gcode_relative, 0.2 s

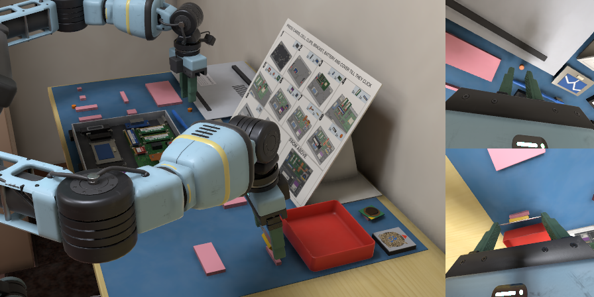R 604 -360 52, 19 -1 -98, 6 100 0, 86. L 640 267 46, 0 1 -100, 27 -96 -1, 24. Base. Camera 230 -1154 734, 29 82 -50, 94 -33 1

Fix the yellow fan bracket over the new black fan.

T1 G91 G1 X-8.8 Y2.8 Z-0.1 A0.7 B14.1 C0.2 S81.4
